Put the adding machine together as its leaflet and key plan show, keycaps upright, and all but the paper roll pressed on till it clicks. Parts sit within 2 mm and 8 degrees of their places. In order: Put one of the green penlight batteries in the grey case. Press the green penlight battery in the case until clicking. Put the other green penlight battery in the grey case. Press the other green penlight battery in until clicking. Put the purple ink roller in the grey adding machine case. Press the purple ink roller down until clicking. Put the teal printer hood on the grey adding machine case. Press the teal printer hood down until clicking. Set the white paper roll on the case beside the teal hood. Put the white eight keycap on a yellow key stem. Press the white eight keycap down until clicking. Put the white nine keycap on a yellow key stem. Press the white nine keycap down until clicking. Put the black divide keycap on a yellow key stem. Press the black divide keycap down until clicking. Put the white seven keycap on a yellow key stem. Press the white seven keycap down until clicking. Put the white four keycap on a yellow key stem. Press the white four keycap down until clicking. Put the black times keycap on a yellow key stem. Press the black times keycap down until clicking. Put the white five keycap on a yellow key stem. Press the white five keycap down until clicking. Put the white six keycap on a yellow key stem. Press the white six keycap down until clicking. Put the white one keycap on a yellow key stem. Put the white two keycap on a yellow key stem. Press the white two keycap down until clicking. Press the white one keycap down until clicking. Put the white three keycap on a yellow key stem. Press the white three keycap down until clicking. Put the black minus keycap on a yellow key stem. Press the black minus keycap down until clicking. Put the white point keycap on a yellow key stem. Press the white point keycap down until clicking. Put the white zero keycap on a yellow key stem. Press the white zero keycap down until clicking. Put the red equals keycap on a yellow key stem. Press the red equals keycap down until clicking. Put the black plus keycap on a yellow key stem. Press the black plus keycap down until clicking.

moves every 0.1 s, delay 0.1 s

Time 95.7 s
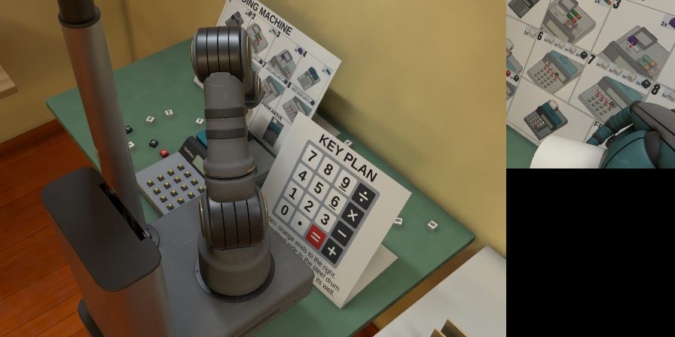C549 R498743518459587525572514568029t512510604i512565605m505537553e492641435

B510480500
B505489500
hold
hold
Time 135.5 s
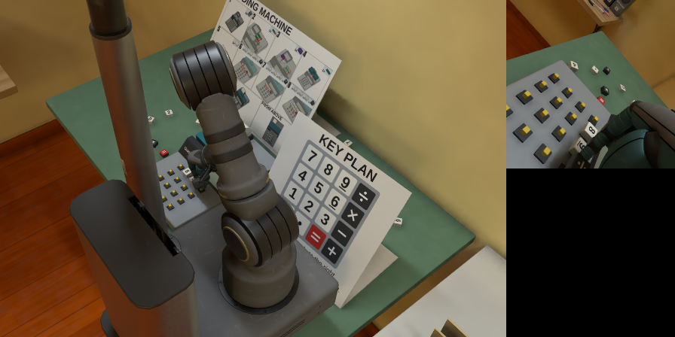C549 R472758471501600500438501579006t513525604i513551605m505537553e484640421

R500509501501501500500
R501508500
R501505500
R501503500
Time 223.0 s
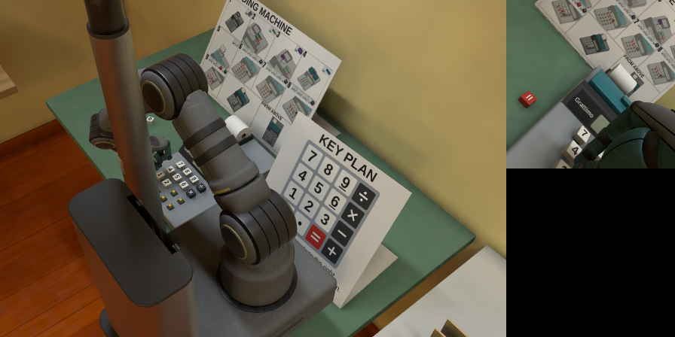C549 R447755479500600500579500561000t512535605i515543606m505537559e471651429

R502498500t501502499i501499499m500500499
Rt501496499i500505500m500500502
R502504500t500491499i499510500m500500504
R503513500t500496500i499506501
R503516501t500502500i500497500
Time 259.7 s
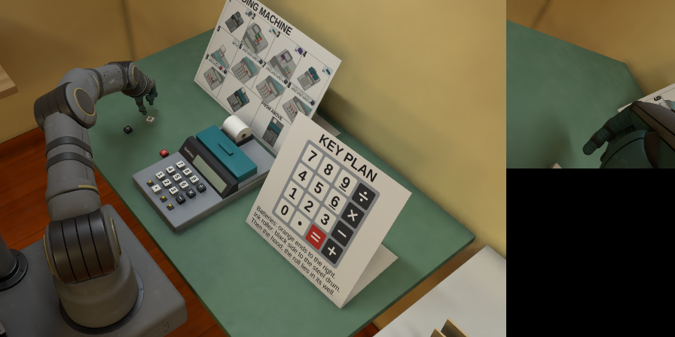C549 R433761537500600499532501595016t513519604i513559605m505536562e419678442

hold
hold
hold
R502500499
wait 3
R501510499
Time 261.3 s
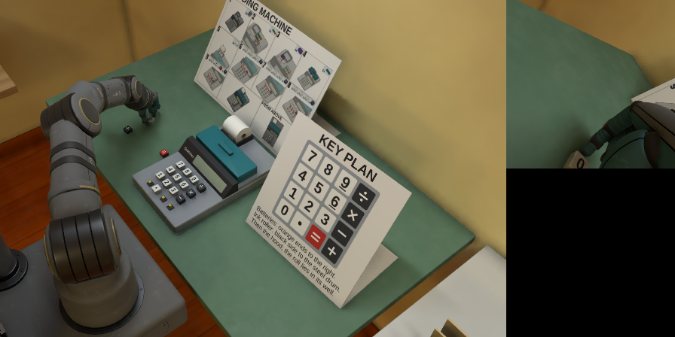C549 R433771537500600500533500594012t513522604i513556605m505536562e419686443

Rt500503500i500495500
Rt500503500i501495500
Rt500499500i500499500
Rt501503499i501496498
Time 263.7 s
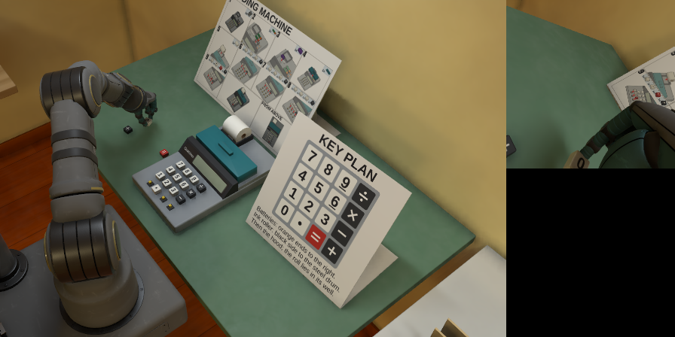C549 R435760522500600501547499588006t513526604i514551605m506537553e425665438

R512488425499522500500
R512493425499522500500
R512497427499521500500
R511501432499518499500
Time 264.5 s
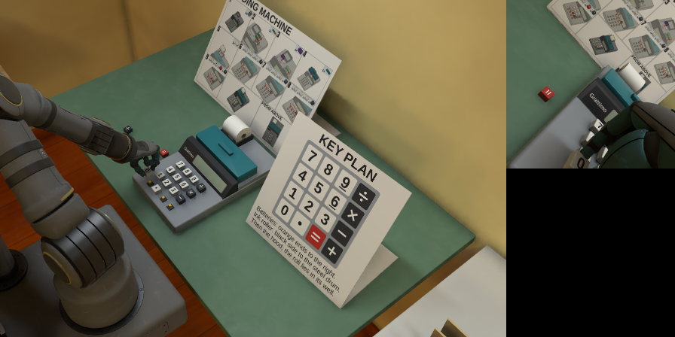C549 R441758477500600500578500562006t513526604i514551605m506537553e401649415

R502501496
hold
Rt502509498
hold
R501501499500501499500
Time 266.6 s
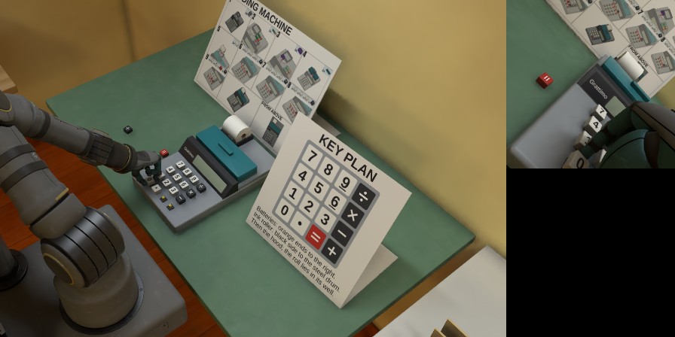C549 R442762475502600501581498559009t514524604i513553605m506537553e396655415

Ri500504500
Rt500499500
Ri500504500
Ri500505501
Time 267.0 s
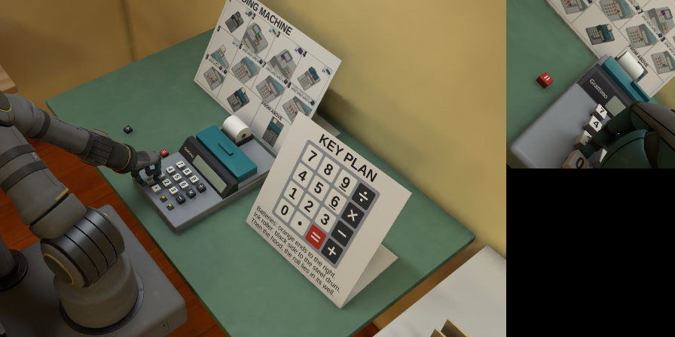C549 R442762475502600501581498559011t514521604i513553605m506537553e396655415

hold
R501498500i500505501
R501495500i500505501
R502490501i500506501
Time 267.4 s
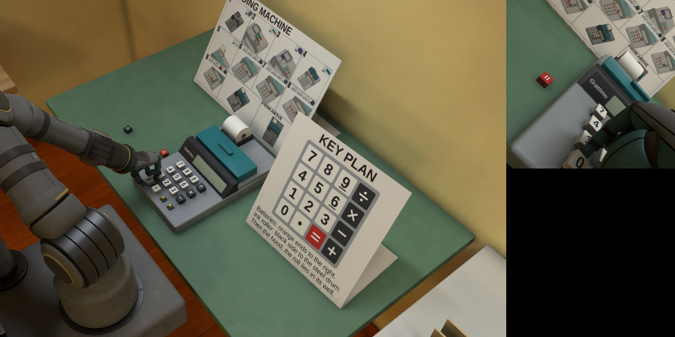C549 R442762475502600501581498559012t514521604i514554605m506537553e396655415

R502487501499500501500
R502490501i500501500
R502494501499501502500t499505500i499494500m500499510
R502498501
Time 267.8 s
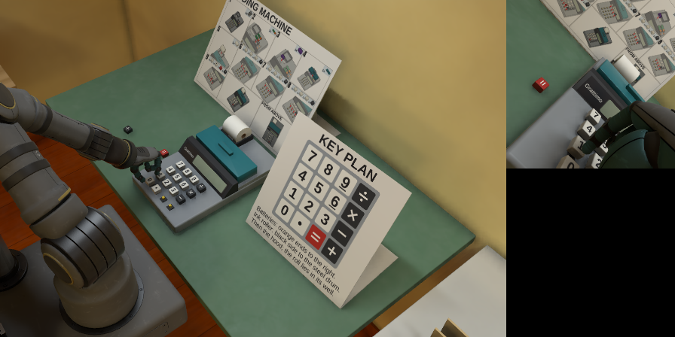C549 R442759475501600500581499559014t514521604i514559606m506537553e399651414

R501501500t499505500i499494500
Rt500504500i501493499
R501502499t500504500i501493500
R501502500t500504500i501494500
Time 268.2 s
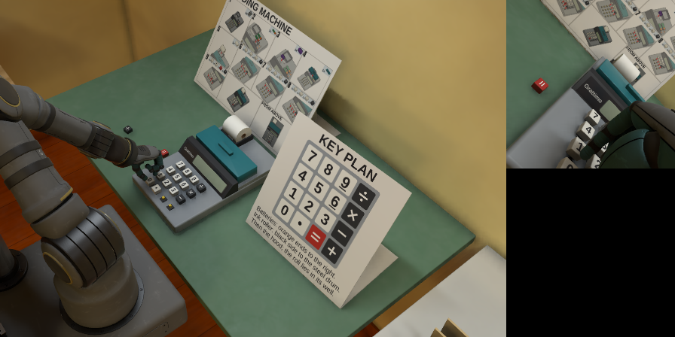C549 R442759475500600500581500558005t513527604i513552606m506536562e400650415

R501503500t500504500i501495500
R501505500t500504500i501494499
R501507499t500504500
R501512499t500505500
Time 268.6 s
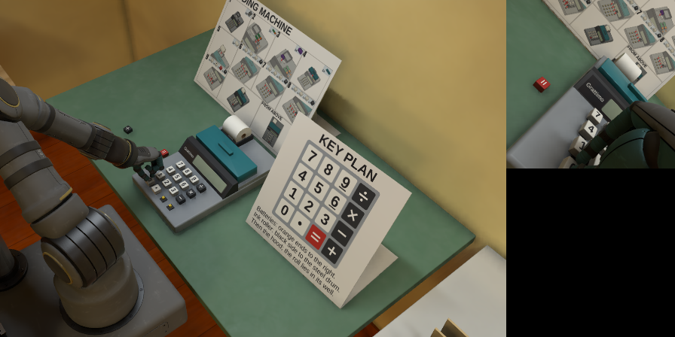C549 R442760475500600500581500558000t513531605i514545606m506536563e400651415

R501513499t500505500
Rt500505498i500496499m500500499
Rt501508497i501491497m500500498
Rt501511495i502487495m500500497
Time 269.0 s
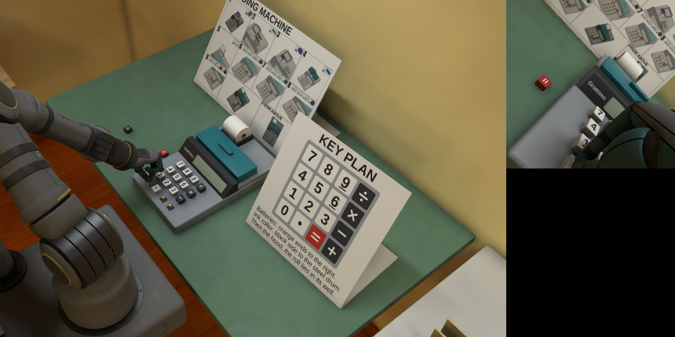C549 R442761475500600500581500558000t513534605i514544606m506536563e399652416

hold
Rt501512496m500500497
R502507500t501510497i501491497m500500498
R502499501t500502499i499501499m500500501
R503491507499499499500t500491500i498513501m500500503
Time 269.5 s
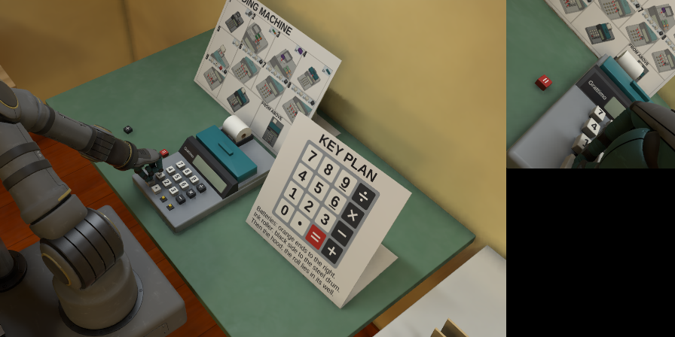C549 R442761475499600500581501558000t513534604i515541605m506536559e399652416

R504485517500499499500t500486500i498518500m500500504
R504485532500498499500i499515500
R506493549500497500500
R508502559500497500500
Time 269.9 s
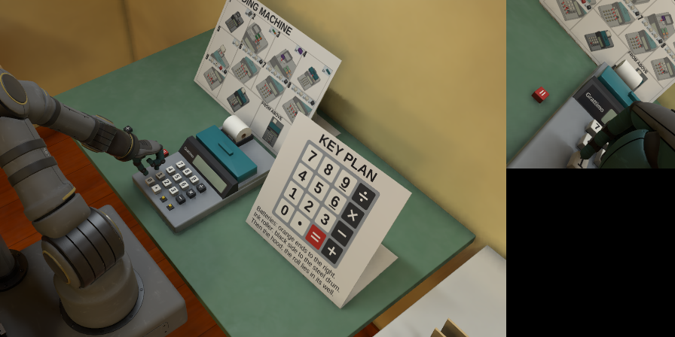C549 R442757481500600499581500559011t513523604i513556605m506536562e404650417

R508508559501497500500
R507510548501497500500
R505509534
R504506520501498501500
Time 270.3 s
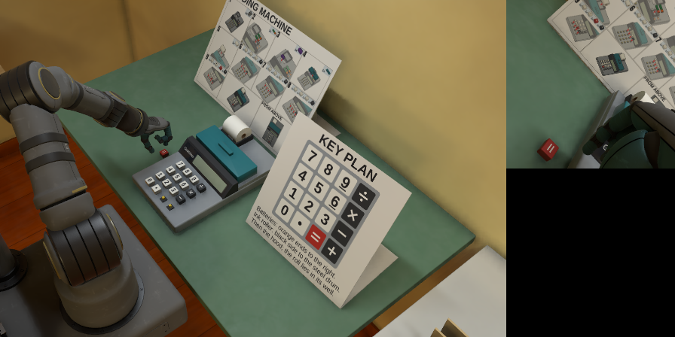C549 R445759501501600499578500562016t513519604i513559605m506536563e412656429

R502503509
hold
hold
R501499500500500500500
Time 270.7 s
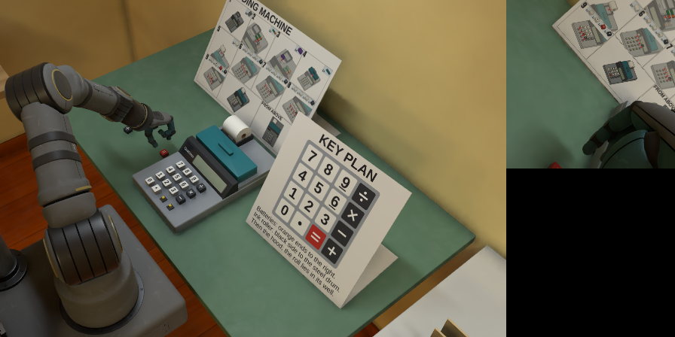C549 R446761506500600500577500563016t513519604i513559605m506536563e414659432

hold
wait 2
R501511500
R501522500
R500526500
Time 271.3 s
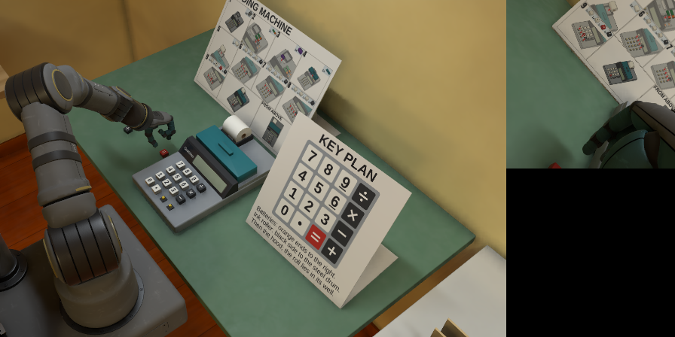C549 R446762506500600500577500563016t513519604i513559605m506536563e414660433

R501522500
R501515499501499500500
R501509499t500503500i500499500
R500505499t500505500i500496500
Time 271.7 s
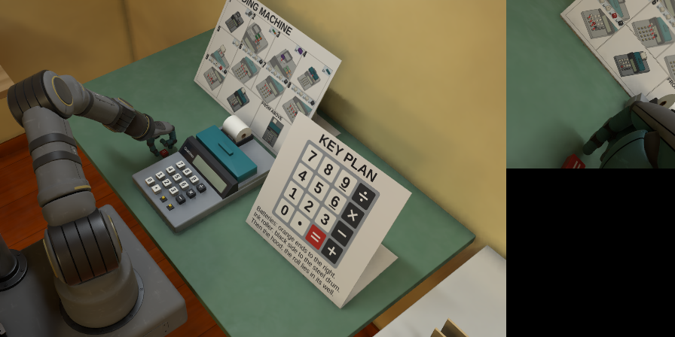C549 R446770506500600500577500564016t513519604i513559605m506536563e412666435

hold
Rt500504500i500496500
Rt500504500i500496500
Ri500496500
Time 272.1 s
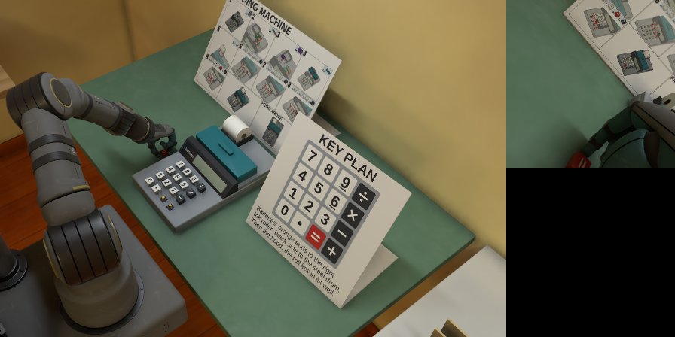C549 R445771506500600500577500564009t513524604i513555605m506536563e411668435

Rt500504500i500496500
Rt500502499i500498499
Rt500506498i501494498m500500498
Rt501510497i502490497m500500497
R501499500
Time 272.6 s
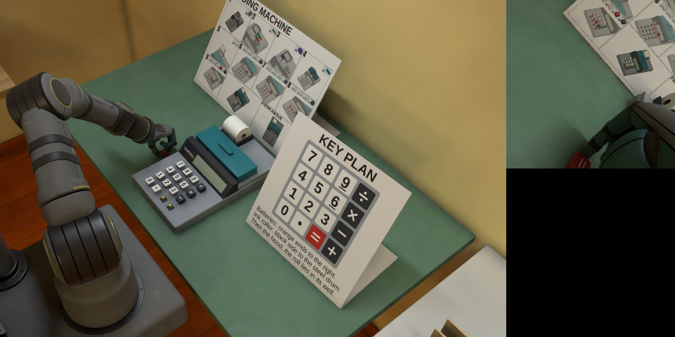C549 R445771506500600500577500564006t513526604i513553605m506536562e411668435

R501492499500499500500t501510497m500500497
R502483497500495500500m500500497
R504472490500483500500
R506465482500470500500m500500497
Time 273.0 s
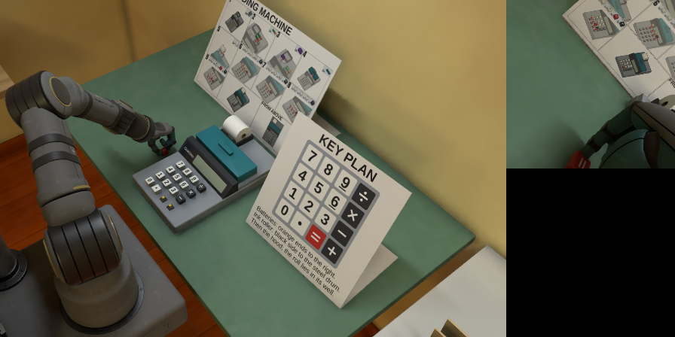C549 R446769506500600500576499566005t513527604i514552605m506537558e412665435

R507466473499459500500
R507473466499454500500e509467478
R508481460499452501500i501490497m500500498e510476483
R507487454499451501500
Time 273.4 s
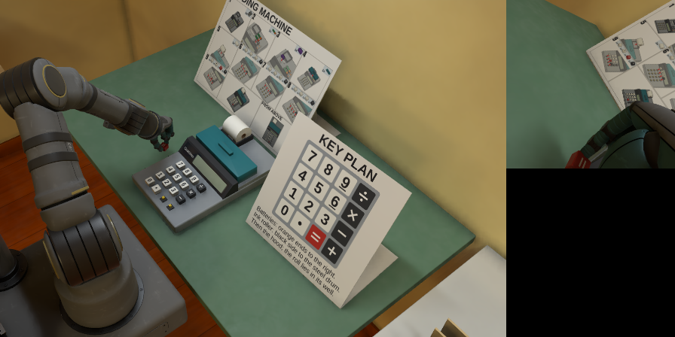C549 R448757498501600500540499592005t513527604i514553605m506537556e414652427

R507494449499451501500
R506499444499451501500m500501498
R505506443499454501500e519499506
R504510445500459501500e515506511
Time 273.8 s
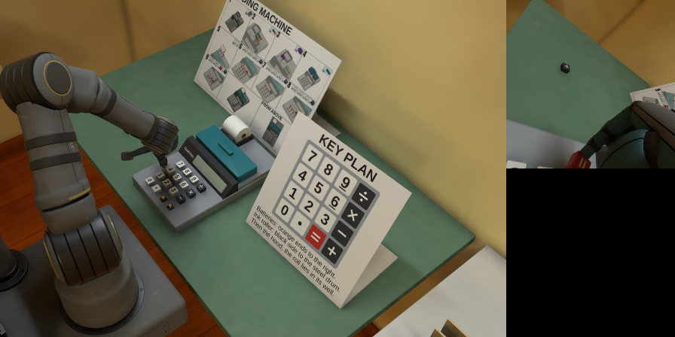C549 R450754481501600500480500598005t513527604i513553605m506537554e420647424

R503511458500469501500
R502509472499479501500
R502506486499489500500
hold
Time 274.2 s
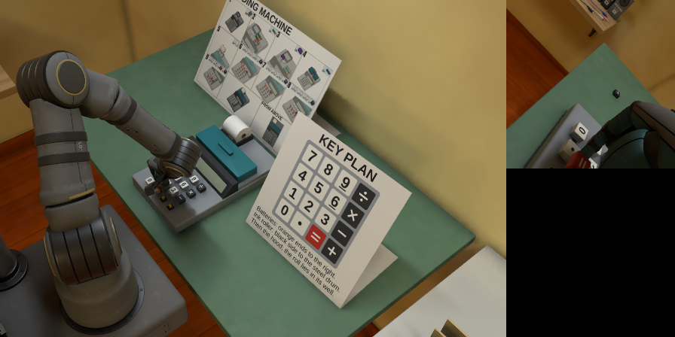C549 R450758465500600501442500581006t513527604i513553605m506538553e425648427

hold
hold
R502504500501501501500
R502508499503501502500
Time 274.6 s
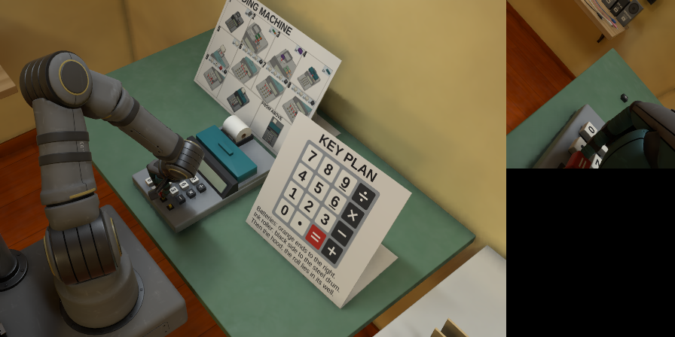C549 R450758463501600500439500579006t513527604i513553605m506538553e425649428

R502510499503501502500
R501508499
R501505500
R501503499
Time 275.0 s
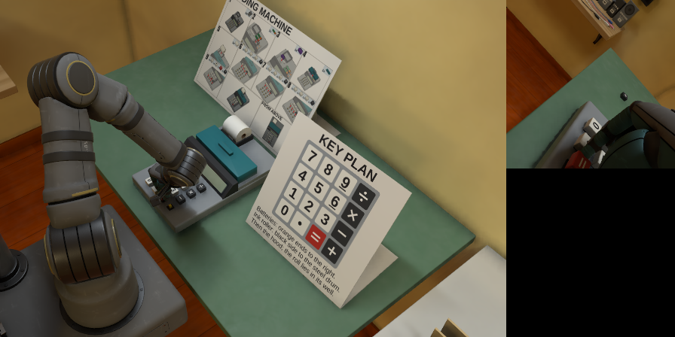C549 R451762463499600503439497580006t513527604i513553605m506538553e426652430

hold
R501501499
hold
hold
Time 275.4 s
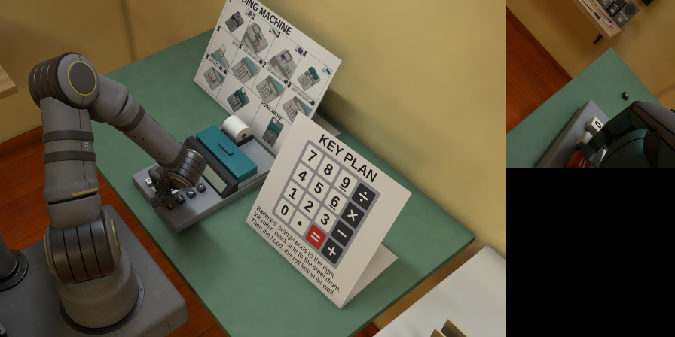C549 R451762463499600503439497580006t513527604i513553605m506538553e427652431

hold
Rt501505499i501495499
Rt499500500i500499500
Rt500499500i500501500
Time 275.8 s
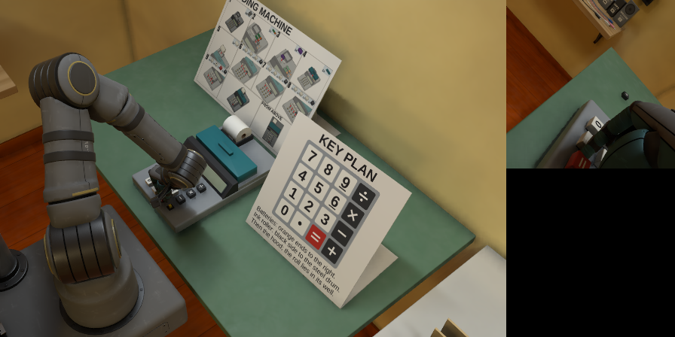C549 R451762463499600503440497580006t513527604i513553605m506538553e427652431

Rt500498500i500501500
Rt500498500i500502500
Rt500498500
hold
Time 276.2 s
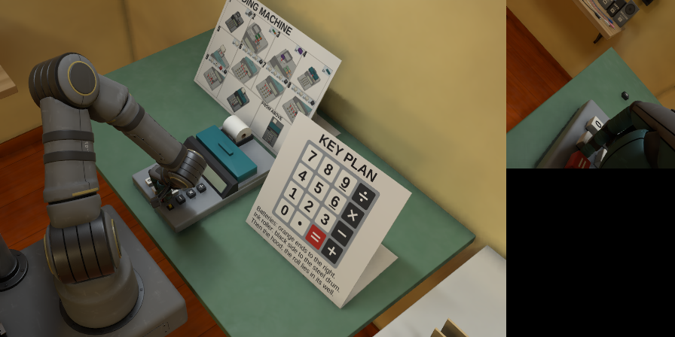C549 R451762463499600503440497580009t513524604i513555606m506538553e427652431

Ri500501500m500500501
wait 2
R501499500i500501500
R501498500i500502500
R501495500
R500490500499500499500
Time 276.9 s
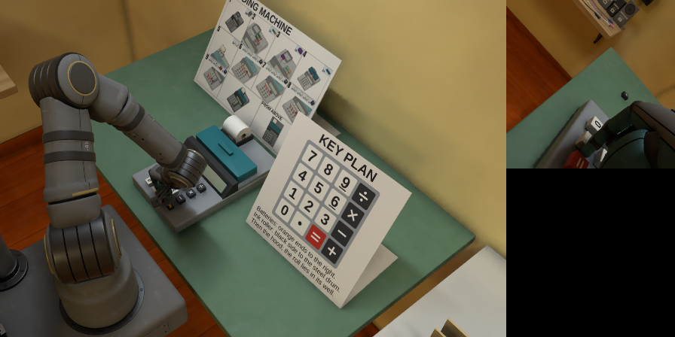C549 R451762463499600503440497580011t513523604i513555605m506538554e427652431

R500488500498500499500
R499490502497500499500t500499500m500499504
R500494502t500504500i499495500m499499509
R500498502
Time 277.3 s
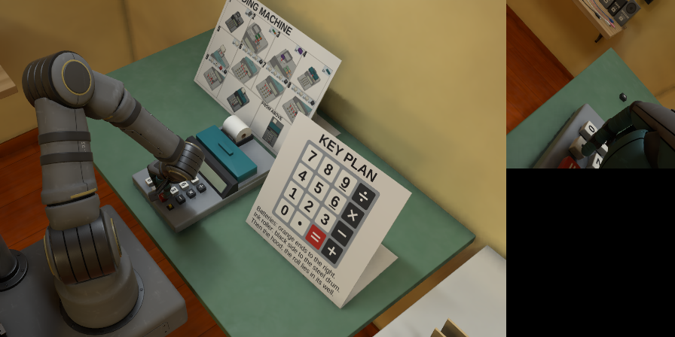C549 R450759464500600500440500580011t513523604i513557605m506537555e426649428

R500501500i500495500
R500502500t500504500i501494500
R501502500i501494500
R501502500t500503500i501494500
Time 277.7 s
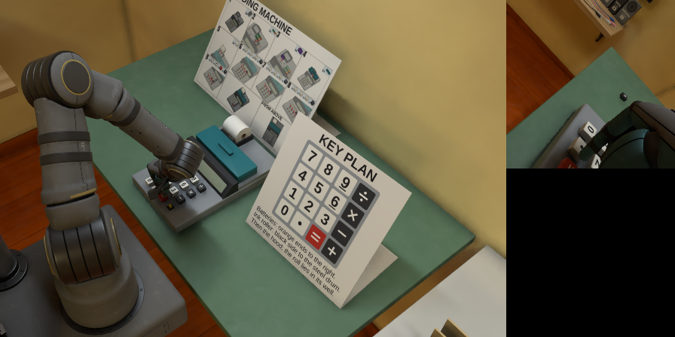C549 R450759464500600500440500580003t513528604i513551606m505537562e425649428

R501503499t500504500i501494499
R501504499i501494499
R501508499t500504500
R501512500t500504500
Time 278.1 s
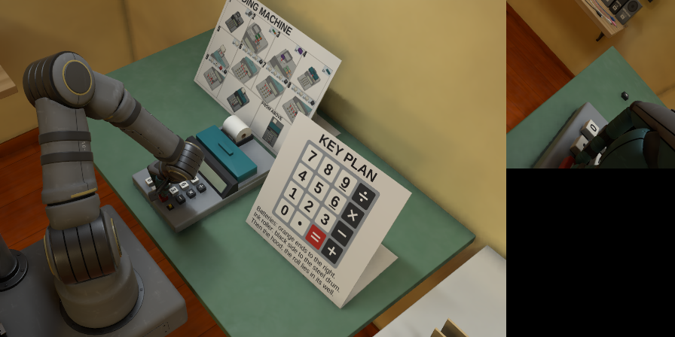C549 R450760464500600500440500580000t513532604i514544605m505537562e426650429

R501513500t500504500i500499500
hold
Rt500504499i500496499m500500499
Rt501508497i501491497m500500497
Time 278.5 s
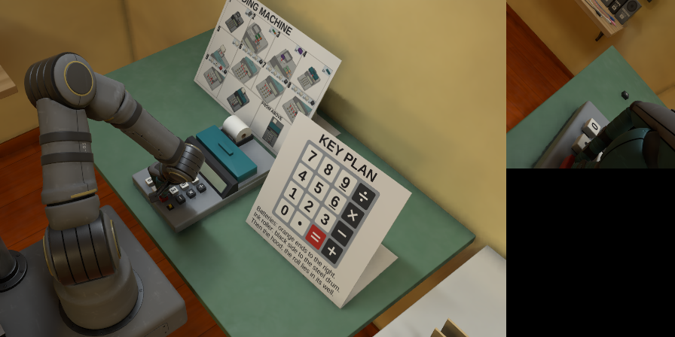C549 R451761464500600500440500580000t513533605i514544605m505537562e426651430

Rt501511496i502488496
Rt501512496m501500497
R500507501t500509497i501492497e497506504
R499497501500500500500t500500499i499502499m500500501e495498497
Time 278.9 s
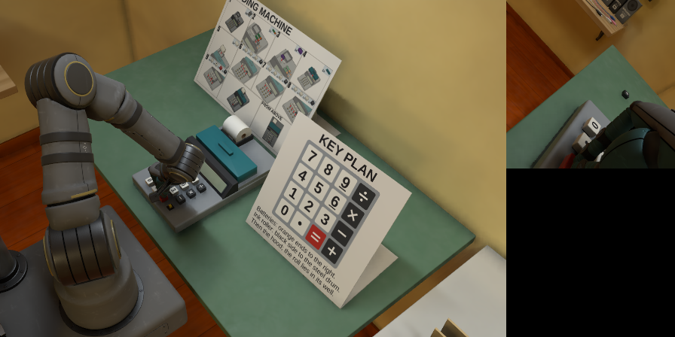C549 R451761464500600500440500580000t513534604i516542605m505537559e426651430

R496488509500505500500t500489500i498515501m500500503
R492480520501514500500t500486500i498518500
R485479534501525500500i499515500m500500502
R478485549500535500500i499507500e478489483
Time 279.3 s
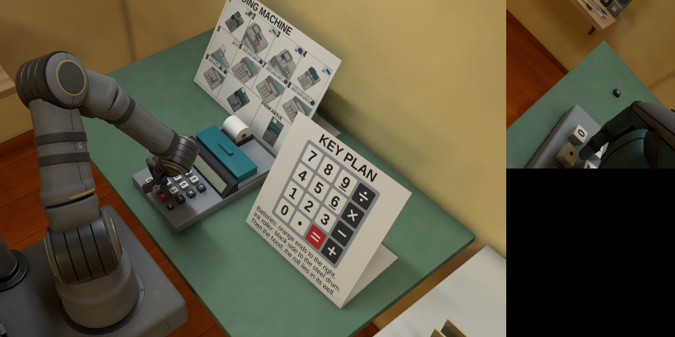C549 R449757468500600500448500585009t513524604i513555605m505537562e424648426

R472493560500542500500e473499490
R470499564500545500500e472508498
R469504564501545500500
R469507564501544500500
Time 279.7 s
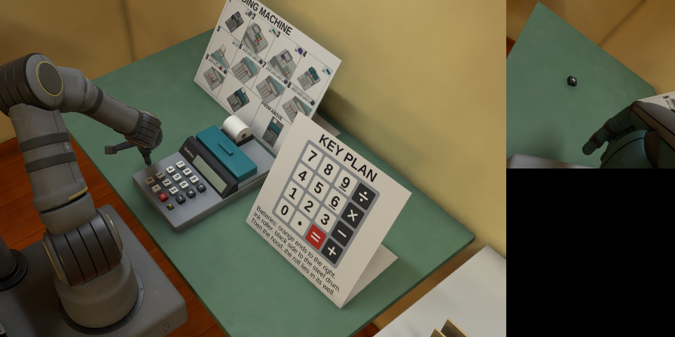C549 R439755489500600498496502600015t513520604i513559606m505537562e416647422

R468508565501543499500
R468508565502542499500
R469508560501538500500
R471510552501530500500
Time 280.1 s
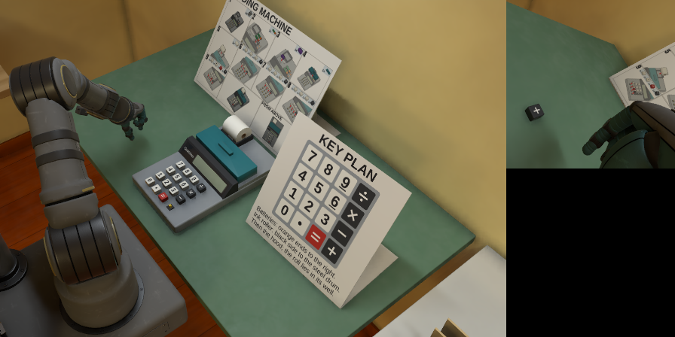C549 R428758513500600499547500588016t513520604i513559606m505537562e418654430

R477509540500521500500
R484507527501512500500
R491504515501506500500
hold
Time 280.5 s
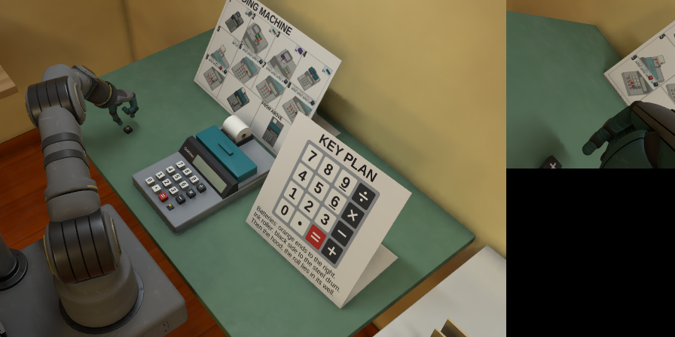C549 R420761526500600499568501573016t513520604i513559606m505537562e417672439

R499500502
hold
hold
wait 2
R502510500
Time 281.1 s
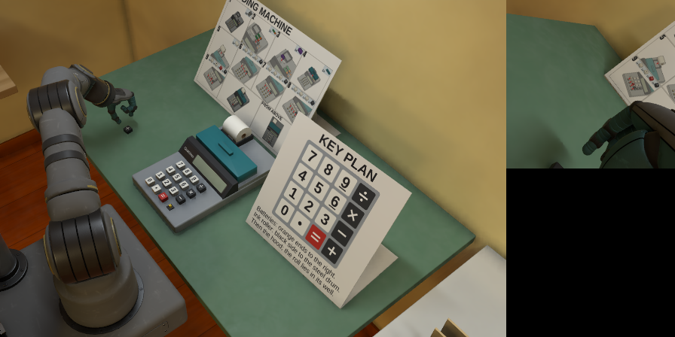C549 R419761527500600500569500573016t513520604i513559606m505537562e416674440

R502521500
R502525500
R501521500
R501514500
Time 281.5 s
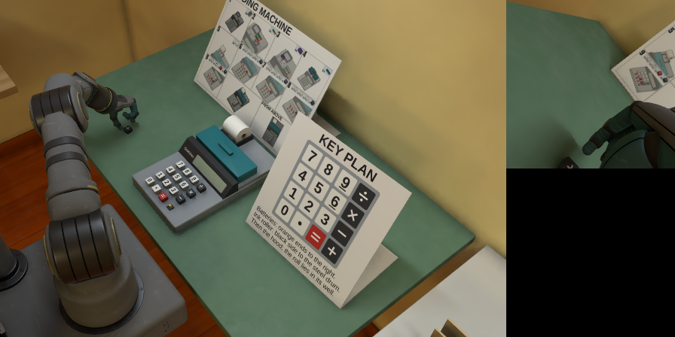C549 R419768528500600499569500573016t513520604i513559606m505537562e416679441

R501509499t500502500i500496500
R501504499t500504500i500494500
R501502499t500504500i500494500
Rt500504500i500494499
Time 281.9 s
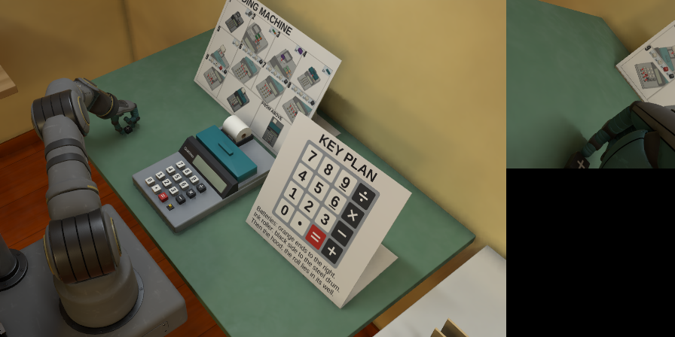C549 R419771528500600500569500573012t513522604i513555606m505537562e416682442

Rt500504500i501494499
R500500500i501494500
Rt500502499i500497499
Rt501506498i501494498m500500498
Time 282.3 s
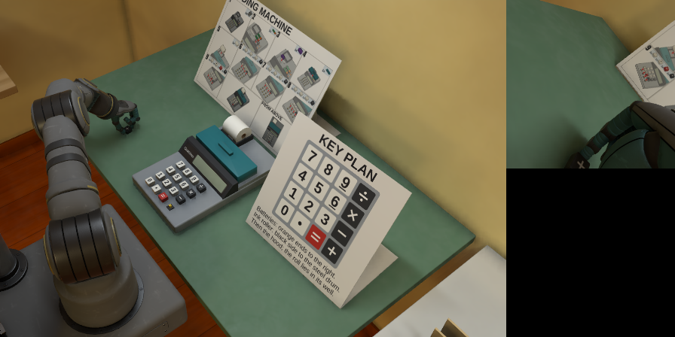C549 R419771528500600500569500573008t513524605i513551606m505537562e416682442

Rt501510497i501490496m500500497
hold
Rt501511498m500500497
Rm500500497
R502495499500499501500t501510497
R503489498500498501500i502490497m500500497
